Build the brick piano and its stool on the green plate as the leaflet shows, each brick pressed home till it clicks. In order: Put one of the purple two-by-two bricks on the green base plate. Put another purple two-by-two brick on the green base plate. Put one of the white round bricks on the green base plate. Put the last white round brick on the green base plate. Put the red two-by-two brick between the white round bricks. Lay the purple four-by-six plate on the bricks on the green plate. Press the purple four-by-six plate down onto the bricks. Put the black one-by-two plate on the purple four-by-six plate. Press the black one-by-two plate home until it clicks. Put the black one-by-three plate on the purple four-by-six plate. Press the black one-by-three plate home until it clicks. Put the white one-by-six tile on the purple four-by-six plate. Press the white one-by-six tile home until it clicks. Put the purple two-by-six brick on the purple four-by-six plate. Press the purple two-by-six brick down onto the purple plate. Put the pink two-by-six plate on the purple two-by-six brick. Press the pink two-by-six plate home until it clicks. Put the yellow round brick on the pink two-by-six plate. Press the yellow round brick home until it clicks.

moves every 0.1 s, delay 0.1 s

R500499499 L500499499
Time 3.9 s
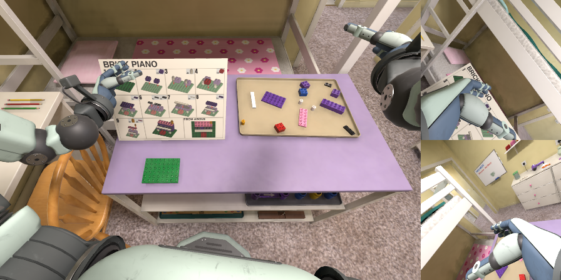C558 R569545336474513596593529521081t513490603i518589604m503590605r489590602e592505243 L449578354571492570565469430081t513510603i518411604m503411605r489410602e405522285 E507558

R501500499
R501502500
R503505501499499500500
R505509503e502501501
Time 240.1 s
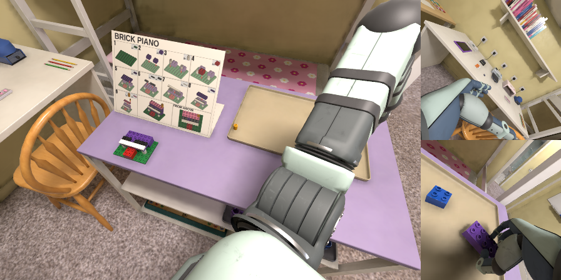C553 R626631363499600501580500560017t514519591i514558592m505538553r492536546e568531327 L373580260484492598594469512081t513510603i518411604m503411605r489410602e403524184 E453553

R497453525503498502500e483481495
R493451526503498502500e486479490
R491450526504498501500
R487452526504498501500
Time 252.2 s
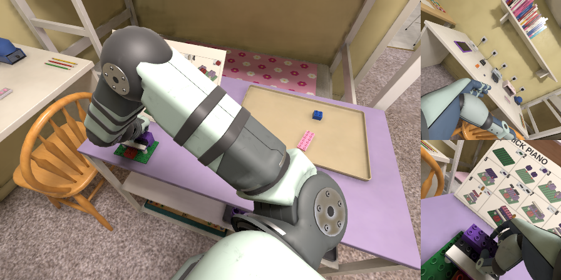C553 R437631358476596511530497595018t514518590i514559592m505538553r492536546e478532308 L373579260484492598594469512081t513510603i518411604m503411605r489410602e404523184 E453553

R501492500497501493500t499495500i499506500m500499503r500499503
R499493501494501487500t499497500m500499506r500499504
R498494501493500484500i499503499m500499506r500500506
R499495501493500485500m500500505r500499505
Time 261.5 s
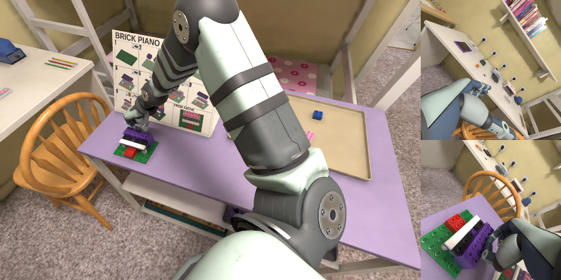C553 R439627359500600500405500531000t513533590i516541591m506538553r491536547e499525325 L373579260484492598594469512081t513510603i518411604m503411605r489410602e404523184 E453553

hold
hold
Rt502505498i501497498m500501499r500501499
Rt501502499i500499499m500500501r500500501
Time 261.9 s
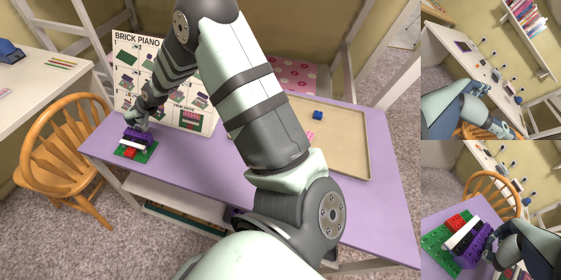C553 R439627359500600500405500531000t513533590i516541591m506538553r491536547e500525324 L373579260484492598594469512081t513510603i518411604m503411605r489410602e404523183 E453553

Rm500499502r500499502
Ri500499499m500499503r500499503
Rm500499503
Rr500499502
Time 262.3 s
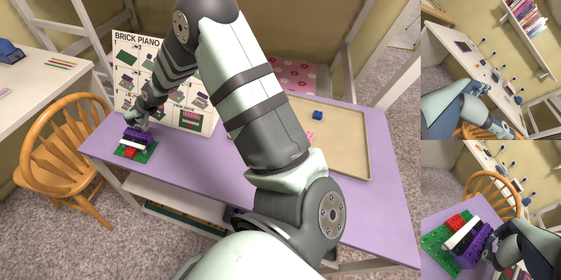C553 R439627359500600500405500531000t514533590i516542591m506537556r491535549e500525324 L373579260484492598594469512081t513510603i518411604m503411605r489410602e404523183 E453553

R501498500t501501499i500499499
R502490499501500501500t501496500i500505500m500500502r500499502
R506480499502500503500t500487501i498516501r500499504
R518474498506501506500t499483500i497522501r500500505
R532474498509502509500t499484501i498518500m500500505r500500504
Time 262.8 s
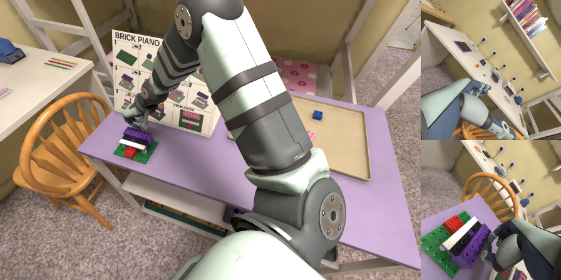C553 R440623359499600501405498531000t514529590i516548592m506537557r491534552e502523323 L373579260484492598594469512081t513510603i518411604m503411605r489410602e404523183 E453553

R546483498510502509500i499509499
R554494498510502508500t500496499
R557500498509503506500t500499499
R557502499509503505500
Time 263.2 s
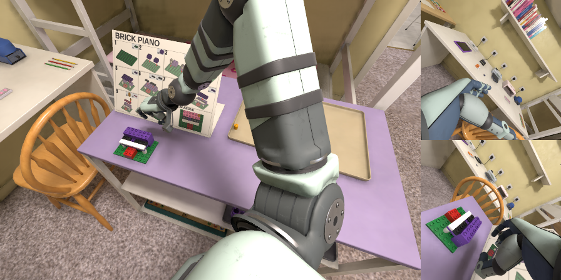C553 R459616359486597517408480533024t513514591i514565591m506536562r491534556e521514323 L373579260485492598594469512081t513510603i518411604m503411605r489410602e404523184 E453553

R557501498509503504500
R558501498508504502500
R556501498507504500500e539503501
R555502497506504499500e521502499
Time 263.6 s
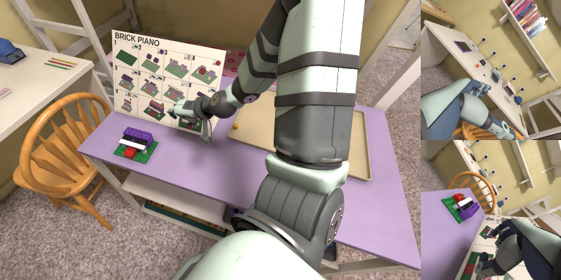C553 R480616359482594529410472535024t513514590i514565591m506537562r491534556e537515325 L373579260485492598594469512081t513510603i518411604m503411605r489410602e403523183 E453553

R555502498505505498500e507500499
R555501499505505496500e499500501
R556501499504505495500e495502503
R556500499502505495500e500503503
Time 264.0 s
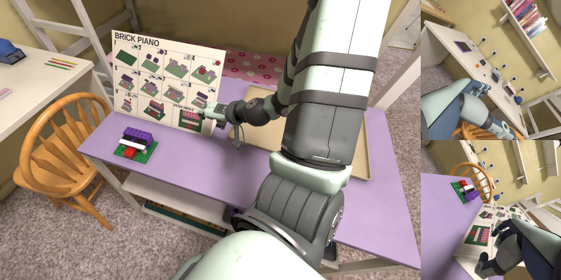C553 R503616359487592537412472539024t513514590i514565591m506537562r491534556e543515325 L373579260485492598594469512081t513510603i518411604m503411605r489410602e403523184 E453553

R556500500501506495500e507502501
R557500500500506494500e505503503
R556501500498505494500e503503503
R555501500496505494500
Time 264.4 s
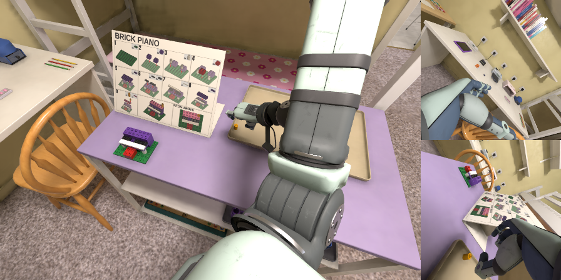C553 R530616359499592539414479546024t513514590i514565591m506537562r491534556e545517326 L373579260485492598594469512081t513510603i518411604m503411605r489410602e403523184 E453553

R556500500494505495500
R556499500493505496500
R557500500492505497500
R556501500491505498500
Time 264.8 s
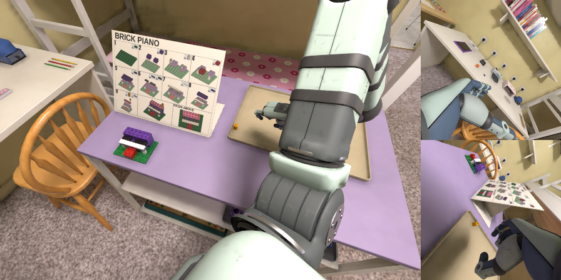C553 R554616360507595531416489553024t513514590i514565591m506537562r491534556e551518326 L373579260485492598594469512081t513510603i518411604m503411605r489410602e403523184 E453553

R556500501490504500500
R556501501490503501500
R552510501489503503500
R546520501489503504500
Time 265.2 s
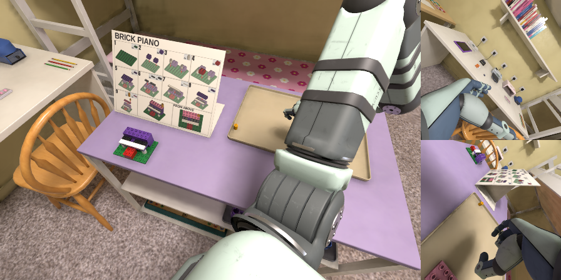C553 R577617360508598517419497558024t513514590i514565591m506537562r491534556e563525326 L373579260485492598594469512081t513510603i518411604m503411605r489410602e403523184 E453553

R531530501489502505500
R516535501491502505500e523536508
R505531501494501504500e512531510
R501522500
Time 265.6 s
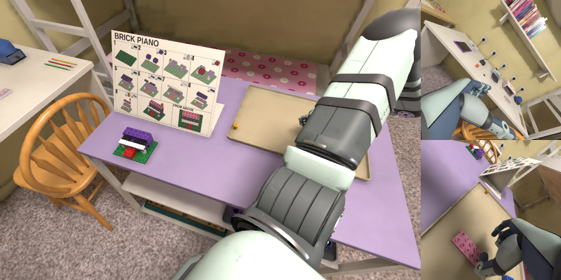C553 R587628360501600503420499561024t513514590i514565591m506537562r491534556e572536328 L373579260485492598594469512081t513510603i518411604m503411605r489410602e403523184 E453553

R500513499
R500507498
hold
R500500499
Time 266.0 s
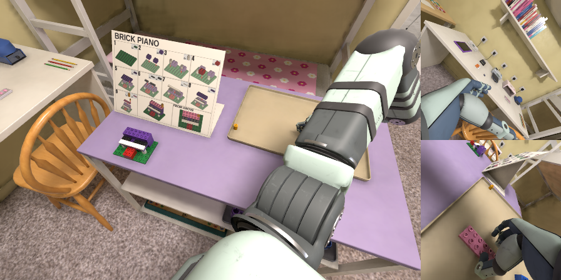C553 R588635360500600500421500561024t513514590i514565591m506537562r491534556e574542330 L373579260484492598594469512081t513510603i518411604m503411605r489410602e403523184 E453553

hold
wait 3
R500499498
R499499498
hold
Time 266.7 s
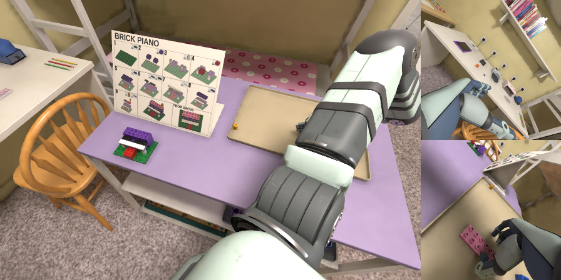C553 R588635360500600500421500561024t513514590i514565591m506537562r491534556e574542330 L373579260484492598594469512081t513510603i518411604m503411605r489410602e403523184 E453553

hold
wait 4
R501506499
R502512498
R502513498
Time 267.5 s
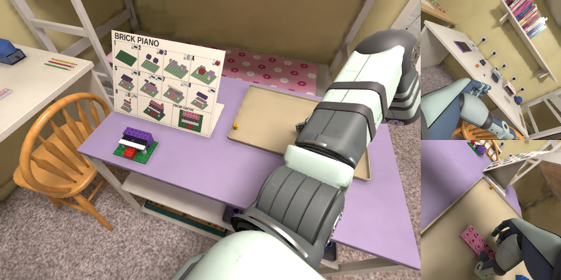C553 R588637360500600500421500561024t513514590i514565591m506537562r491534556e575544330 L373579260484492598594469512081t513510603i518411604m503411605r489410602e403523184 E453553

R501509499
R500505499e499508504
R500502499e497507505
hold
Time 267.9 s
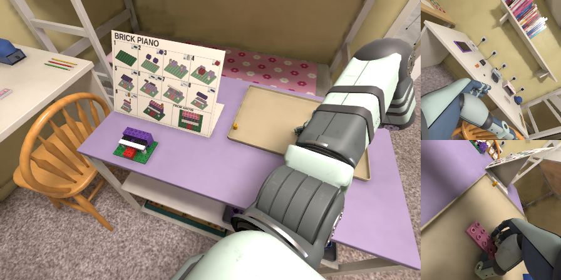C553 R588641359500600500421500561024t513514590i514565591m506537562r491534556e575547331 L373579260484492598594469512081t513510603i518411604m503411605r489410602e403523184 E453553

hold
hold
Rt501503500i500497500
Rt501504500i500495500
Ri500495500
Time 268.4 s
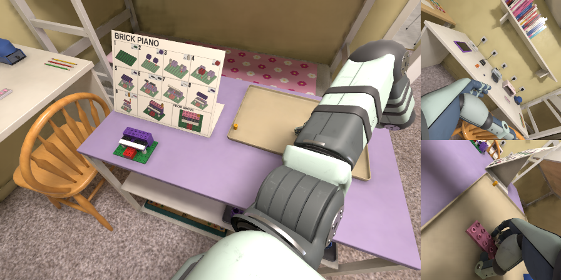C553 R588641360500600500421500561021t514516590i514562591m506537562r491534556e575547331 L373579260484492598594469512081t513510603i518411604m503411605r489410602e403523184 E453553

Rt500503500i500495500
Ri501495500
Ri500499500
Rt500500499i500498499r500500499
Rt500502499i500497498m500500498r500500498
Rm500500497
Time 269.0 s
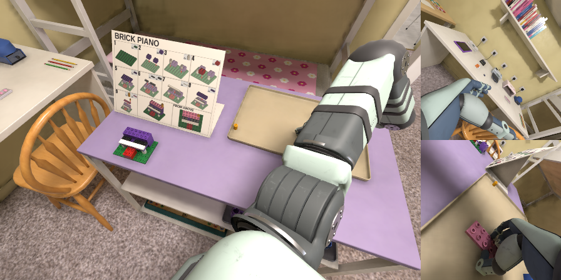C553 R588641360500600500421500561017t514518590i514558591m506537562r491534555e575547331 L373579260484492598594469512081t513510603i518411604m503411605r489410602e403523184 E453553

Rt500503500i500495499r500500498
Rt500504499i501494499m500500497r500500498
Rm500500497r500500498
Rt500505499i501493498r500500498
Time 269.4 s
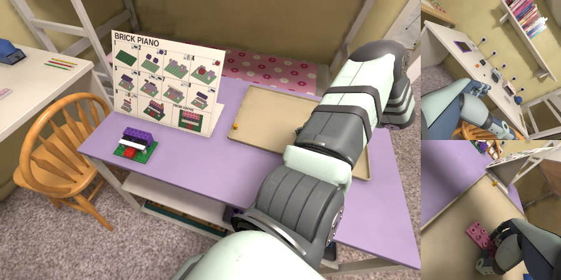C553 R588641360500600500421500561016t514519591i514558592m506537558r491534552e575547331 L373579260484492598594469512081t513510603i518411604m503411605r489410602e403523184 E453553

R500499499m500500497r500500498
R500496499
R500489499m500500497r500501498
R500481499
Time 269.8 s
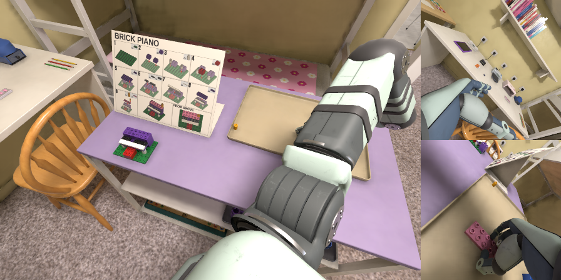C553 R588639359500600500421500561016t514518591i514558592m506537555r491534550e574546331 L373579260484492598594469512081t513510603i518411604m503411605r489410602e403523184 E453553

R500470498500502500500
R499459498500504500500t501505498m500501499r500501498e489470493
R497450499500505500500e487462488
R497446499500506500500e485460485
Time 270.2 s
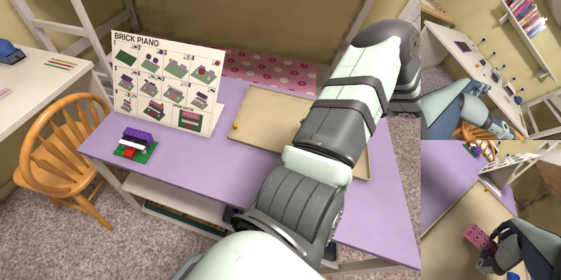C553 R588623359500600500424500565017t514518591i514558592m506537553r491536548e570534328 L373579260484492598594469512081t513510603i518411604m503411605r489410602e403523184 E453553

R492446499499508500500e481458481
R483450499499509500500e474459481
R471461498500509500500
R457477498500509500500
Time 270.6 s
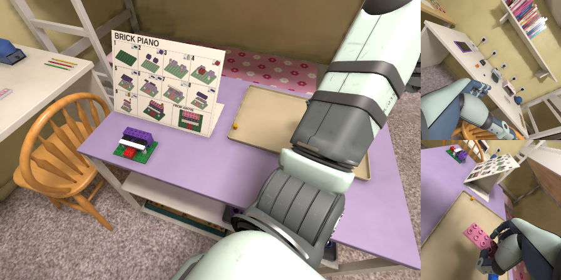C553 R583605360500600500431500572017t515518591i514558592m506538553r491536548e563521323 L373579260484492598594469512081t513510603i518411604m503411605r489410602e403523184 E453553

R447491499500510500500
R444497499500510501500
R446499498500511500500
R446499498500511500500
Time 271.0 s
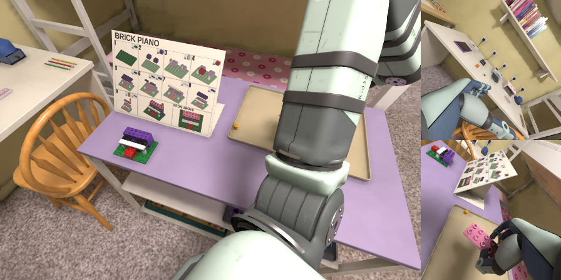C553 R558601359500600500444500583017t515518591i514558592m506538553r491536548e536510320 L373579260484492598594469513081t513510603i518411604m503411605r489410602e403523184 E453553

R445498498500512500500
R445498499500512500500e434502485
R446498499500512500500e432508481
R445499499500512500500
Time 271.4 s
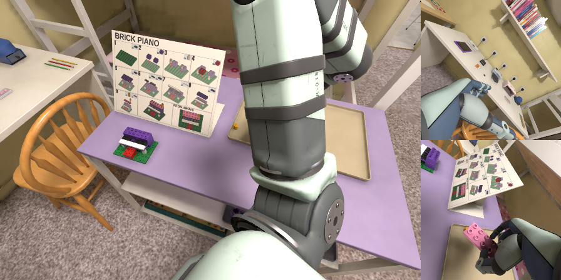C553 R535601359501600500459501591017t515518591i514558592m506538553r491536548e509511314 L373579260484492598594469513081t513510603i518411604m503411605r489410602e403523184 E453553

R446499499500512500500
R448499499500512501500
R460499499500509501500e458516463
R481499499e492495475
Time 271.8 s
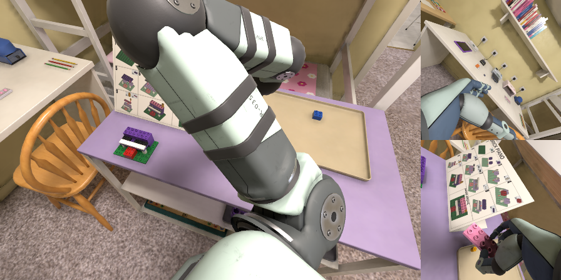C553 R514601358501600499474501597017t515518591i514558592m506538553r491536548e485518299 L373579260484492598594469513081t513510603i518411604m503411605r489410602e404523184 E453553

Re519477486
Re530472490
Rt499505497i501494498r500500499e533474492
R500500500e535476493
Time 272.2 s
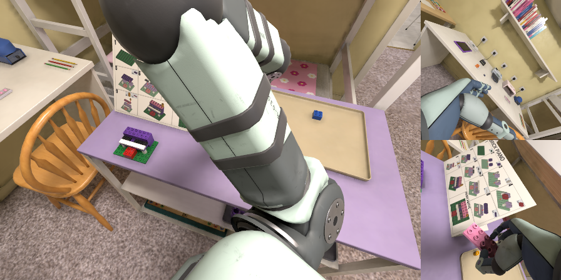C553 R513601358500600499475501597017t515519591i514558592m506538553r491536547e495508294 L373579260484492598594469512081t513510603i518411604m503411605r489410602e403523184 E453553

Re537478495
Re539481496
Re541484498
Re542488500
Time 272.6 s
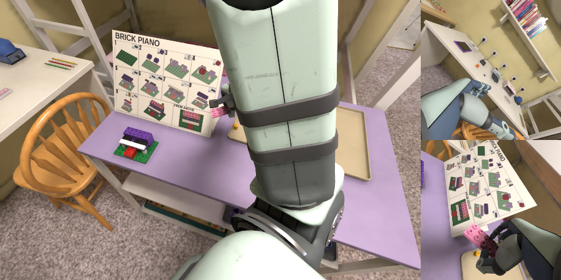C553 R513601359500600499475501597016t514519591i514558592m506538553r491536547e512500292 L373579260484492598594469512081t513510603i518411604m503411605r489410602e404523184 E453553

Re543491502
R495499500500501500500e524496501
R474498500500506500500e472503492
R453498500500511499500
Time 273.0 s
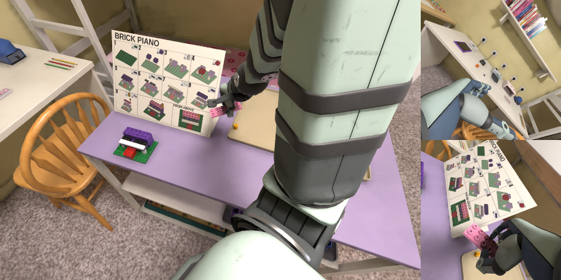C553 R511601359500600499477501597016t514519591i514558592m506538553r491536547e523497292 L373579260485492598594469512081t513510603i518411604m503411605r489410602e403523184 E453553

R442499499500513499500
R443499498500512500500e457515481
R446499499500512500500e475511491
R448499499501512501500e486508503
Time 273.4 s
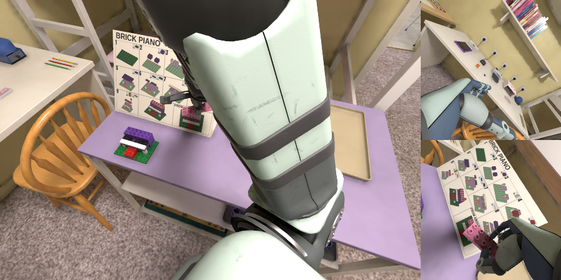C553 R485601358501600499496501600016t514519591i514558592m506538553r491536547e500503284 L373580260484492598594469512081t513510603i518411604m503411605r489410602e404523184 E453553

R447499500501512501500e489508511
R445499500500511500500e487511517
R445499500500510500500e484515519
R446499500500510500500e478519518
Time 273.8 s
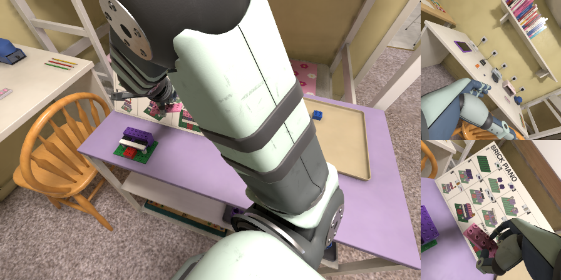C553 R461601358501600499512501599016t514519591i514558592m506538553r491536547e494508290 L373579260484492598594469512081t513510603i518411604m503411605r489410602e404523184 E453553

R447501500500509501500e474524517
R449507500500508501500e470530517
R462523500500508500500e469536517
R474538500500507500500
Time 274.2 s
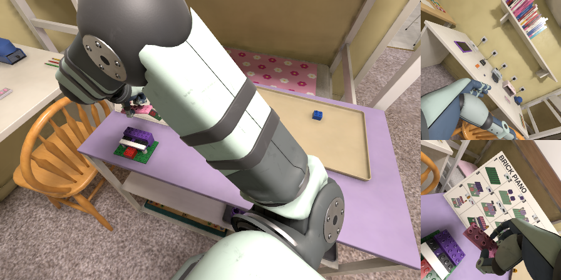C553 R442603358500600499523501597016t514519591i514558592m506538553r491536547e486515295 L373579260484492598594469512081t513510603i518411604m503411605r489410602e404523184 E453553

R487544501501506500500
R495540501501504500500e483530513
R500530500e491523515
R501522500500501501500
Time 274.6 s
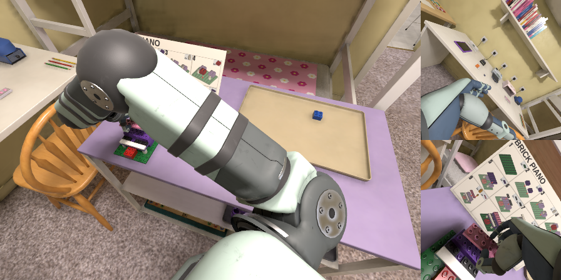C553 R437622358501600499531501595016t514519591i514558592m506538553r491536547e475531302 L373579260484492598594469512081t513510603i518411604m503411605r489410602e404523183 E453553

R501513500
R501507500
hold
hold
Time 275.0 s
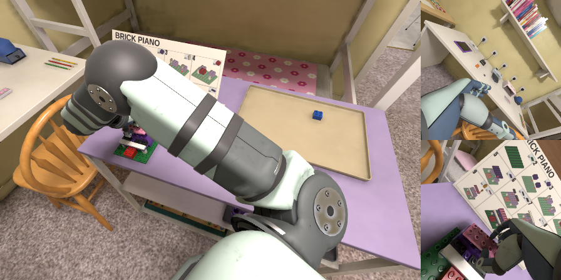C553 R436626358500600499531501595016t514519591i514558592m506538553r491536547e475534303 L373579260484492598594469512081t513510603i518411604m503411605r489410602e404523183 E453553

hold
hold
hold
R503500501
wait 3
